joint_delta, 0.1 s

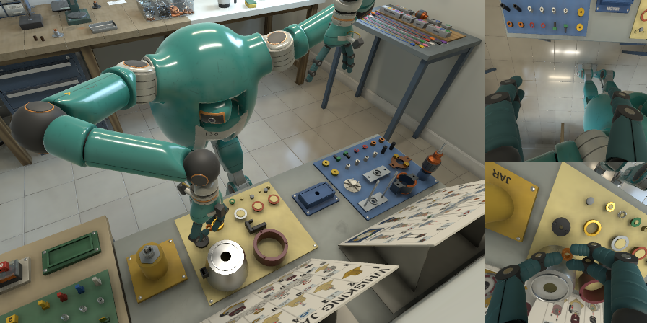R joints 123 72 -95 110 -78 77 122, 487 -195 73, 0 -1 -100, -50 87 -1, 7, tips 0 -14 129, 12 13 130, -12 7 130. L joints 110 116 -38 134 -42 108 -31, 259 314 274, 0 0 -100, 0 -100 0, 126, tips 0 75 145, 12 -74 147, -12 -74 147. Torso joints 388. Base. Camera 849 -295 709, -61 32 -72, 46 89 1

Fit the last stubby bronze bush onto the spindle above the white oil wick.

R495571526505511536225498t500501499i500498499m500500500
